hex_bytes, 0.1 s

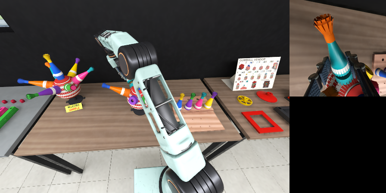R -124 439 645, 29 93 21, 87 -35 35, 43. Base. Camera 661, 0 71 70, 100 0 0

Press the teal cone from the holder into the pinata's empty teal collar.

7C180081F800800800B5B800800800
